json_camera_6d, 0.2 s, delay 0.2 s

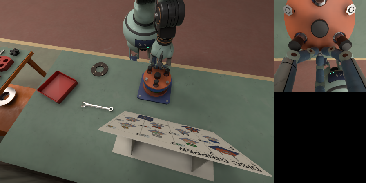R 107 -125 625, 2 47 88, -74 -59 33, 9, tips 0 -12 146, 10 7 146, -12 6 147. Base. Camera 614, -2 -48 -88
{"arm": {"position": [0.107, -0.125, 0.625], "rotation": [-0.676, 0.656, -0.336, -0.736, -0.589, 0.332], "gripper": 0.009, "thumb": [0.000, -0.012, 0.146], "index": [0.010, 0.007, 0.146], "middle": [-0.012, 0.006, 0.147]}, "base": [0.000, 0.000, 0.000]}

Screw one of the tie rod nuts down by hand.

{"arm": {"position": [0.107, -0.125, 0.625], "rotation": [-0.934, 0.325, -0.151, -0.357, -0.820, 0.447], "gripper": 0.009, "thumb": [0.000, -0.013, 0.146], "index": [0.011, 0.008, 0.146], "middle": [-0.013, 0.007, 0.147]}, "base": [0.000, 0.000, 0.000]}
